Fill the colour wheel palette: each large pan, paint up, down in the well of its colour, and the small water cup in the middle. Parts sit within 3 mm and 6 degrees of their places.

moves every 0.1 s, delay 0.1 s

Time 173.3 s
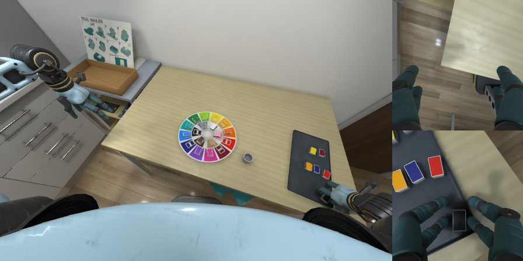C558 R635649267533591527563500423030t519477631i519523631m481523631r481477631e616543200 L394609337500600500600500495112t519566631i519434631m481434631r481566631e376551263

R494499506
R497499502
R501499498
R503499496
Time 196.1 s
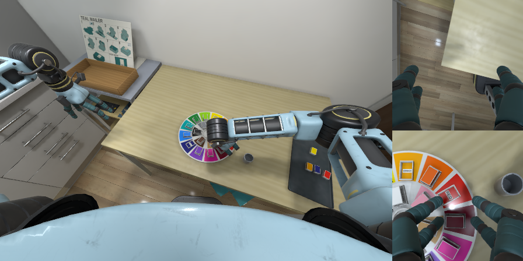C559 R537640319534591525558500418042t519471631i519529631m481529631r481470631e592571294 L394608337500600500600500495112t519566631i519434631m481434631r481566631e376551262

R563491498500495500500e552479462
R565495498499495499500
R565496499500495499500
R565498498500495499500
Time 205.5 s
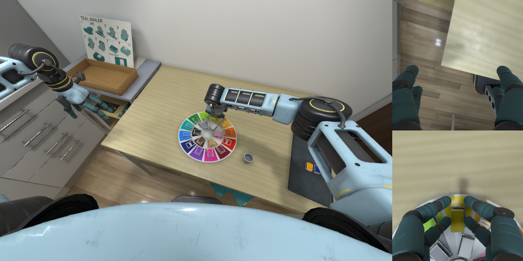C559 R528642366518591538590500456017t519483631i519517631m481517632r481482631e577571300 L394608336500600500600500495112t519566631i519434631m481434631r481566631e376551262

Rr500507498
hold
hold
hold
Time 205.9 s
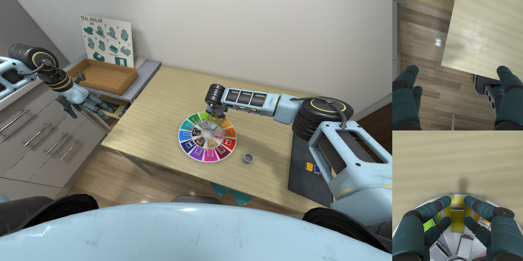C559 R528642366518591538590500456017t519483631i519517631m481517631r481482631e577571300 L394608337500600500600500495112t519566631i519434631m481434631r481566631e376551262

R501504499
R501509498500499499500
R501513498
R500512499
R500509499
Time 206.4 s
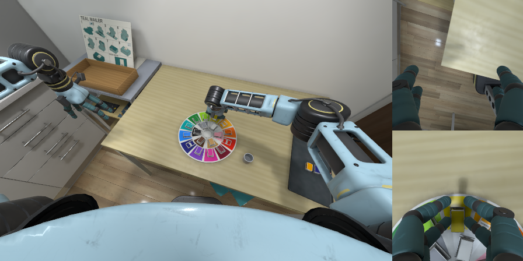C559 R528645366519591538590500457017t519483631i519517631m481517631r481482631e576572300 L394608337500600500600500495112t519566631i519434631m481434631r481566631e376551262

R501506499m500494499
Rr500508497
Rm500493499
hold
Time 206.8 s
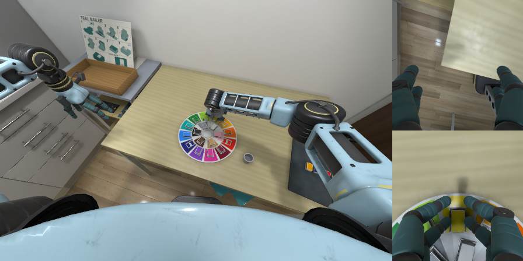C559 R528647366519590538590499457017t519483631i519517631m481518631r481483631e576573300 L394608336500600500600500495112t519566631i519434631m481434631r481566631e376551262

Rm500493498
hold
Rt500494500i500506500m500499498r500501498
Rt500487500i500513500m500508499r500492499
Ri500512500m500510499r500490499
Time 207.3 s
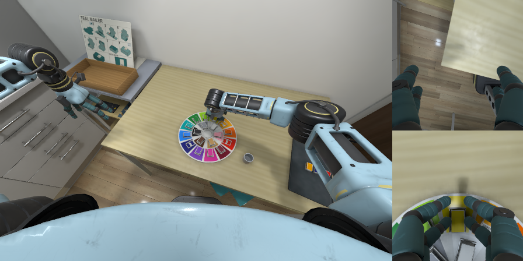C559 R528648366519590538590500457020t519482631i519518631m481518631r481482631e576573300 L394608336500600500600500495112t519566631i519434631m481434631r481566631e376551262

Rm500511499r500489500
Rm500507500r500493501
Rr500496501
hold
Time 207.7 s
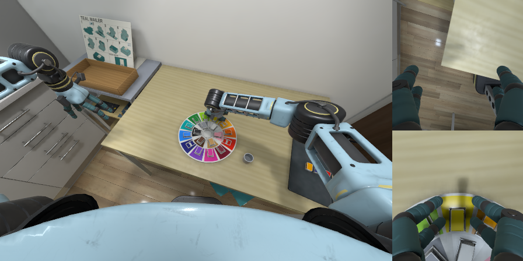C559 R528648366519590538590500457043t519470631i519529631m481528630r481472630e576573300 L394608337500600500600500495112t519566631i519434631m481434631r481566631e376551262

Rm500501501
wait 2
R501498499
R501492499
R502484498500501501500
R511477493500504501500
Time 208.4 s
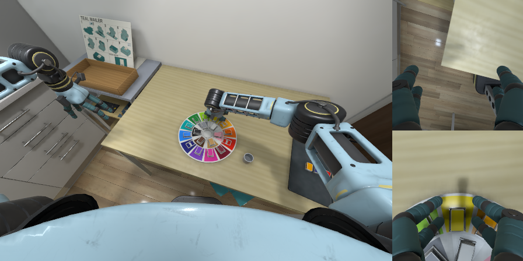C559 R528647366519590538590500457043t519470631i519530631m481530631r481470631e576573300 L394608336500600500600500495112t519566631i519434631m481434631r481566631e376551262

R523473485500508500500
R538476476500513500500
R549482469500518500500
R556489464500521500500
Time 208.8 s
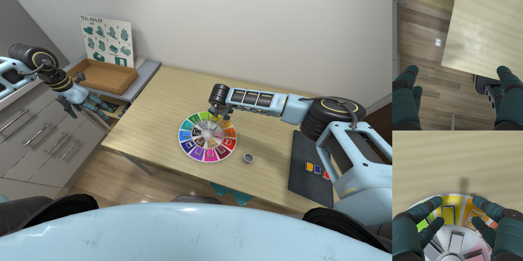C559 R534639362521591537587500451043t519470631i519530631m481530631r481470631e584569298 L394608336500600500600500495112t519566631i519434631m481434631r481566631e376551262

R558493462499524500500
R559495461499525499500
R559497461499525499500
R559498460499525499500
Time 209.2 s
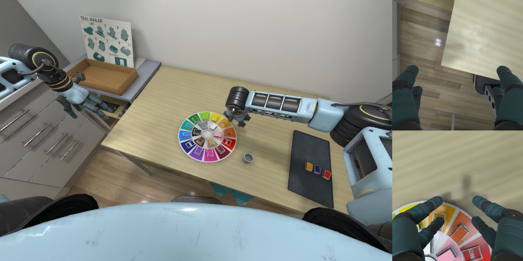C559 R553636350529591531571501430043t519470631i519530631m481530631r481470631e599567291 L394608337500600500600500495112t519566631i519434631m481434631r481566631e376551262

R559499460499525500500
R559499460499525500500e533493465
R559499460499525499500e531492463
R559500460499525499500e528491462
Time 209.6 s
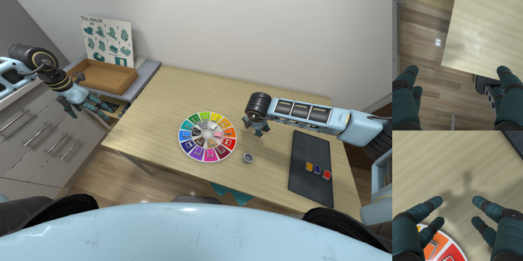C559 R573635336536591521549501413043t519470631i519530631m481530631r481470631e611566279 L394608337500600500600500495112t519566631i519434631m481434631r481566631e376551262

R559500460499525499500
R559500460499525500500
R558500461500525500500
R558500460500525500500
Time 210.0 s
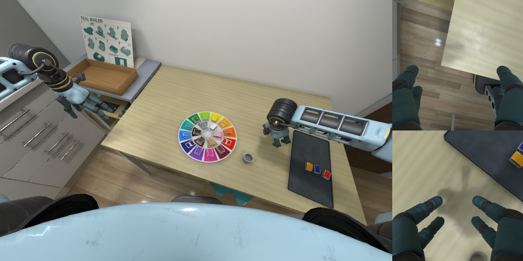C559 R593635323541591509522500402043t519470631i519530631m481530631r481470631e621562265 L394608337500600500600500495112t519566631i519434631m481434631r481566631e376551262

R557501460500525499500
R557501460499525499500
R556501461499525499500
R556502461499525500500
